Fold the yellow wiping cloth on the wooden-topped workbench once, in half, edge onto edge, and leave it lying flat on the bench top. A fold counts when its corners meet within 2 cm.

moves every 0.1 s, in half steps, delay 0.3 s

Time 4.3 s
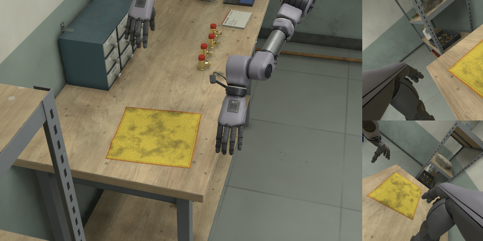C540 R466724631500600500472500404096t515488623i526605624m505606625r484606622l460602603e472687736 L527766544500600500528500596096t515512623i526395624m505394625r484394622l460398603e588690624

hold
R497502499t500503501i500497501m500496500r500496500l501497501 L515502484490498503500t500497501i500503501m500504500r500504500l501503501
R493506495498502501500t500507501i499493501m500493500r501493500l501495503 L536504460476498505500t500493501i499507501m500507500r501507500l501505503
R486512489498506501500t500510501i499490501m500490500r501490500l502493503 L555506444466496508500t500490501i499510501m500510500r501510500l502507503
R476518483496508502500t500511500i499490500m500489500r501490500l501494503 L557504444464496508500t500489500i499510500m500511500r501510500l501506503
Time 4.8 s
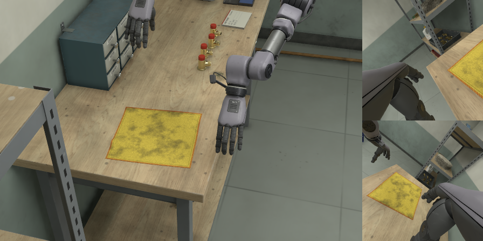C540 R465724631500600500472500404096t515488623i526605625m505605625r484605622l460601604e472687736 L528765543499600498528502596096t515512623i526395625m505395625r484395622l460399604e589691624

R464528475496510502500t500510500i499490500m500489500r501490500l501495502 L556502451462496509500t500490500i499510500m500511500r501511500l501505502
R456536468495514503500t500511500i499490500m500489500r501490500l501494502 L557500457461494507500t500490500i499510500m500511500r501511500l501506502
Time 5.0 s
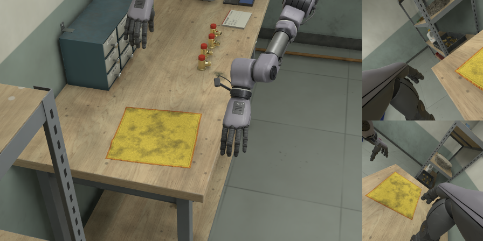C540 R464726630500600499470499404089t515495624i525598626m505599625r485599622l461597606e474689735 L533766537497599486526514595089t515505624i525402626m505401625r485401622l461403606e593693625

R454548460494516501500t500511500i499490500m500489500r501489500l502492502 L564502462461494507500t500489500i499510500m500511500r501511500l502508502
R452558452494518501500t500506500i499491500m500495500r501494500l502491501 L568504467462496509500t500494500i499509500m500505500r500505500l502509501
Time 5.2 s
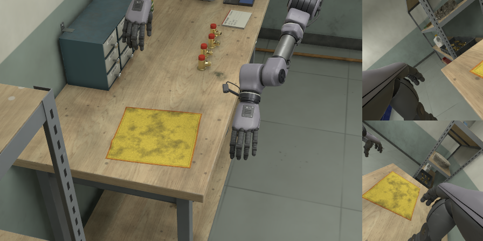C540 R461728628499600498467498406075t515502624i525592626m505592625r485592622l462594607e475691733 L539766531494596474524527593075t515498624i525408626m505408625r485408622l462406607e596695626

R459560451494516501500t500504500i500496500m500495500r500495500l502492501 L565506478469500508500t500496500i500504500m500505500r500505500l502508501
R471558454496514502500t499500500i500501500m500499500r500496500l501494500 L557504486476504509500t500496500i500503500m500504500r500504500l501506500
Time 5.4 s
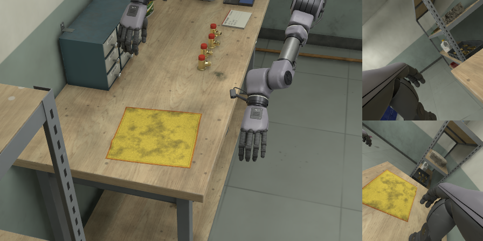C540 R456733624499600496462496408062t515508624i524585626m505585625r486586622l463589609e479695729 L545766526493592460521540589063t515492624i524415626m505415625r486415622l463411609e599698627

R480552459498510501500t500509499i500497499m500497499 L548504490482504509500t500492500i500503500m500503500
R489558450497510499500t500501500i500498500m500498500r500499500 L548502493486506509500t499500500i500501500r500501500
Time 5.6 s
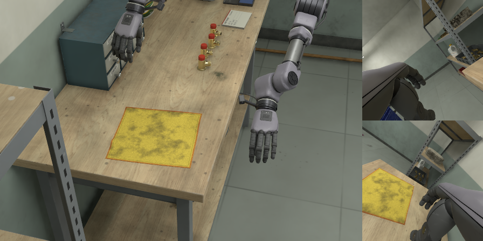C540 R451739618499600494456494410056t515511624i524581626m505583625r486583622l464583609e483700722 L552767523490586450520551584056t515489624i524419626m505417625r486417622l464417609e602700629

R498566441497510499500t500502500i500499500m500499500 L546496494489508510500t500499500i500501500m500501500
R517572430498508496500i500500501m500499500 L528500502495516507500t500501500i500499500e511508513
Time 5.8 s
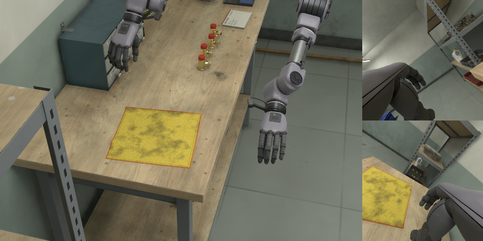C540 R449745614499600494453494412054t515513624i524581626m505581625r486580622l465580609e487704716 L557767522486582445520557580051t515486624i523421626m505420625r486420622l465420609e604701631

R530570424500504496500i500499500m500499500 L491508518503524505500e488502512
R535558425500500496500i500499500 L470510525509522505500e481500511
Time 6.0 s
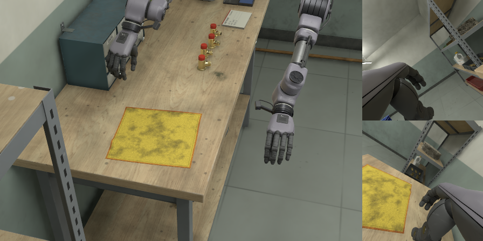C540 R448751608499600493450493414050t515514624i523579626m505580625r486580622l465580609e493707708 L561767522481579442520561577050t515486624i523421626m505420625r486420622l465420609e607702632

R539542437500498496500 L490506516511514504500e489500510
R542534449501496497500 L512504506510506502500
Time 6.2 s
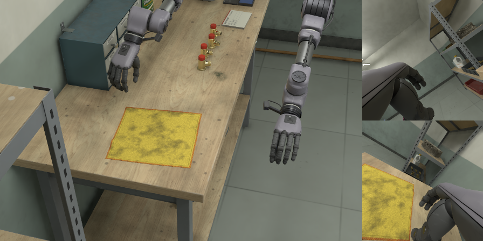C540 R452759601501600493448495415050t515514624i523579626m505580625r486580622l465580609e498709698 L561767523475579444525561575050t515486624i523421626m505421625r486420622l465420609e606703633

R540530454501496497500 L519502502509504500500
R542526453501496497500 L516502501509502500500
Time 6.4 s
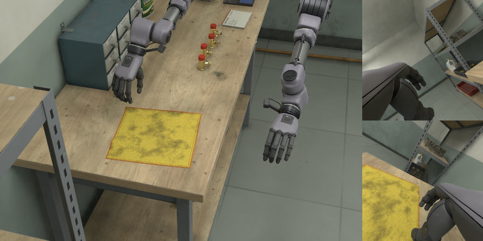C540 R455763594503600493449496414050t515514624i523579626m505579625r486580622l465580609e502710690 L559768525471581449529559576050t515486624i523421626m505421625r486420622l465420609e605703634

R546522449500494496500 L514500502511502499500
R553520448500492496500 L512498501513500498500
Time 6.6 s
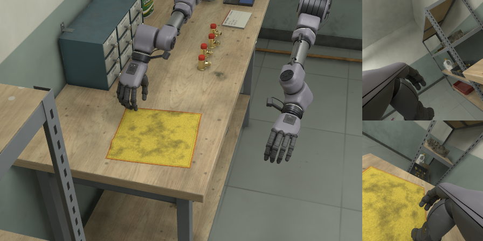C540 R460767589504600494450497413050t515514624i523579626m505579625r486580622l465580609e506710685 L561768526470582452530556577050t515486624i523421626m505421625r486420622l465420609e605703635

R553520448501492497500 L510498502512500497500
R555516449501492497500 L508500503512500497500
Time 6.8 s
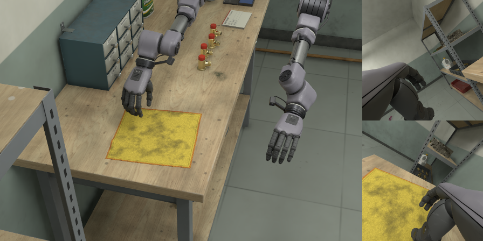C540 R464769584506600494452498412050t515514624i523579626m505579625r486580622l465580609e509709680 L563768526469584455531553579050t515486624i523421626m505421625r486420622l465420609e605703635

R557512453499492498500 L508500503513498496500
R560508453499492498500 L504500505516496497500
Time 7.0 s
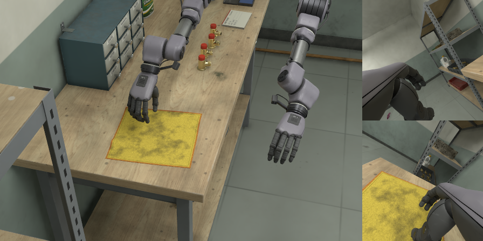C540 R470771578507600495455498411050t515514624i523579626m505579625r486580622l465580609e512708674 L564768526470586459531549581050t515486624i523421626m505421625r486420622l465420609e604703635

R560508453499490498500 L503500505516496497500
R568504447499488498500 L502502508519496493500
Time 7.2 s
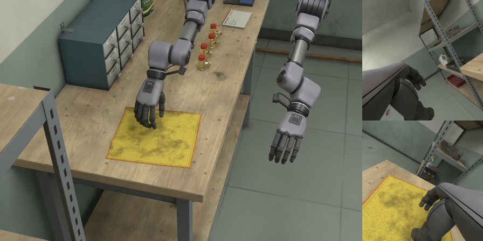C540 R475772574508600495457499410050t515514624i523579626m505579625r486580622l465580609e513708672 L564768527471588462532546583050t515486624i523421626m505421625r486420622l465420609e604703635

R583502442501486497500 L497506512526494490500
R589498441500484496500 L493512519530494488500
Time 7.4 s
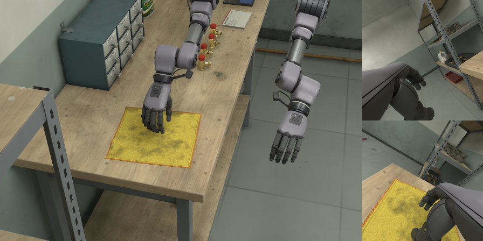C540 R482773568509599495460499408050t515514624i523579626m505579625r486580622l465580609e518706665 L565769528473591468531540587050t515486624i523421626m505421625r486420622l465420609e603703635

R578496449499484498500 L491514522532494487500
R558496463497488499500 L484514527532496487500
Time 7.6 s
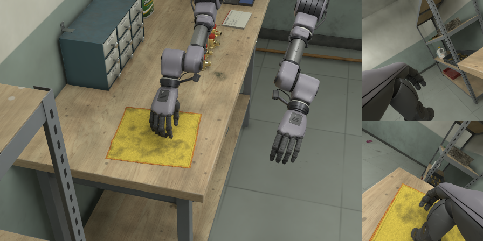C540 R490774563510599496465499406050t515514624i523579626m505579625r486580622l465580609e521703660 L565769529477594476530531590050t515486624i523421626m505421625r486420622l465420609e602702635

R538496477 L480512532532498487500
R522498490500496500500 L484510526526500490500
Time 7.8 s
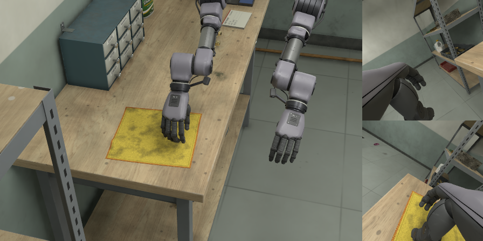C540 R499773557511599496470499405050t515514624i523579626m505579625r486580622l465580609e524700655 L564771532481597486530519594050t515486624i523421626m505421625r486420622l465420609e600701634

R509498496 L491504513
hold
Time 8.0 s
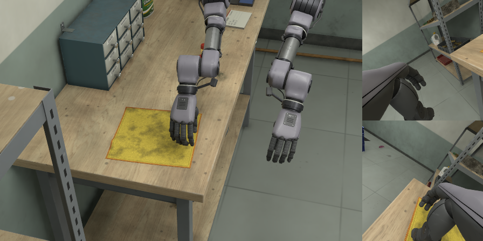C540 R503773554511599496473499404050t515514624i523579626m505579625r486580622l465580609e526699653 L563772535486599496529508595050t515486624i523421626m505421625r486420622l465420609e598700633

L501500502
hold
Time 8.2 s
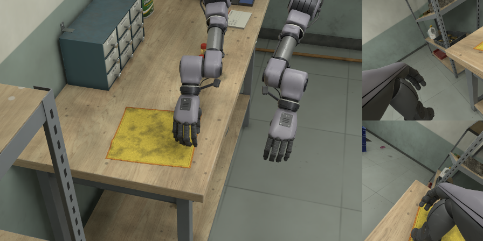C540 R505773554511599496474499403050t515514624i523579626m505579625r486580622l465580609e526699652 L562773537488599502529501596050t515486624i523421626m505421625r486420622l465420609e596699632

hold
B500497500
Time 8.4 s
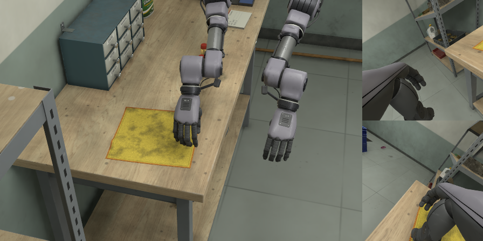C540 R505773554511599496474499403050t515514624i523579626m505579625r486580622l465580609e526699652 L562773537488599502530501596050t515486624i523421626m505421625r486420622l465420609e596699632

B499490502
B497479504
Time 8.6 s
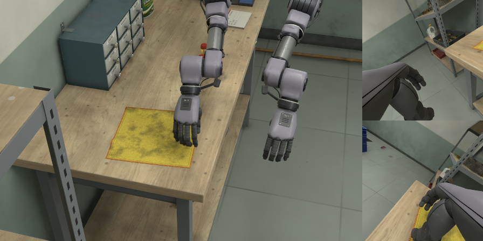C540 R504773554511599496474499403050t515514624i523579626m505579625r486580622l465580609e526699652 L562773537488599502530501596050t515486624i523421626m505421625r486420622l465420609e596699632

B496467506
B495456508
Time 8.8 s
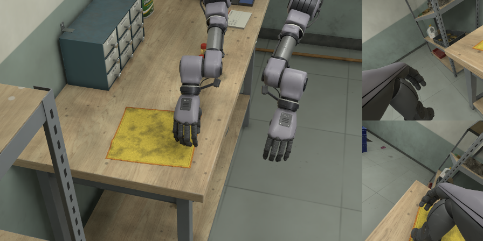C540 R504773554511599496474499403050t515514624i523579626m505579625r486580622l465580609e525699653 L561773538488599502529501596050t515486624i523421626m505421625r486420622l465420609e595699633

B494447510
B493440511
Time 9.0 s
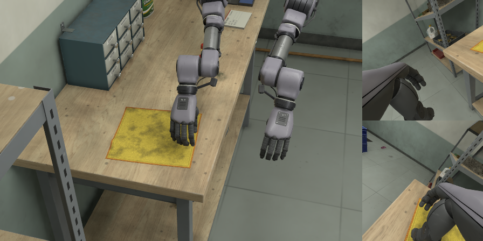C540 R499773556511599496475499403050t515514624i523579626m505579625r486580622l465580609e520699655 L557773540488599502529501596050t515486624i523421626m505421625r486420622l465420609e590699635

B492434512
B492432512
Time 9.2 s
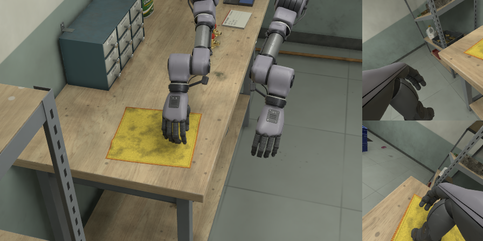C540 R491773559511599496476499403050t515514624i523579626m505579625r486580622l465580609e511699658 L549773544488599502527501596050t515486624i523421626m505421625r486420622l465420609e581699640

B492431512
B493431513
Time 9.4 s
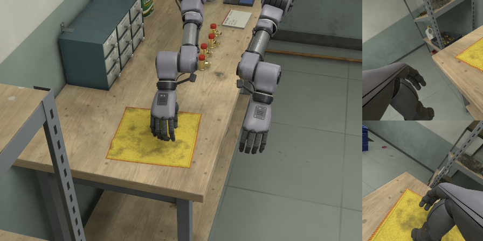C540 R481773563511599497478499403050t515514624i523579626m505579625r486580622l465580609e498699662 L539773549488599502526501597050t515486624i523421626m505421625r486420622l465420609e570699645

B493435512
B493439511
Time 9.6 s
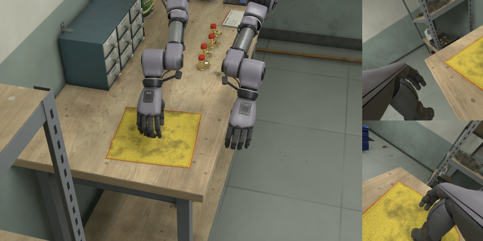C540 R470773567512599497479499402050t515514624i523579626m505579625r486580622l465580609e486699667 L528773554488599502524501597050t515486624i523421626m505421625r486420622l465420609e557699651

B493445510
B495453509
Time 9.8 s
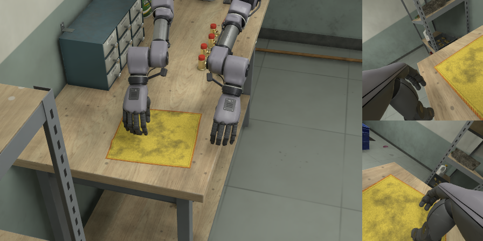C540 R459773571511599497481499402050t515514624i523579626m505579625r486580622l465580609e473699670 L517773558488599501522501597050t515486624i523421626m505421625r486420622l465420609e545699656

B496463507
B497475504
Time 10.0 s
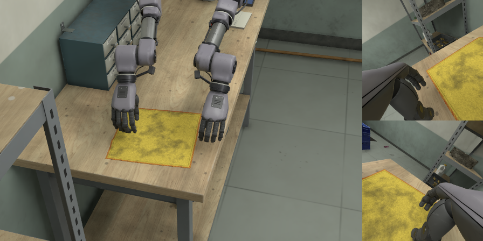C540 R450773574511599497483499402050t515514624i523579626m505579625r486580622l465580609e463699674 L508773562488599501521501598050t515486624i523421626m505421625r486420622l465420609e535699660

B498487502
hold
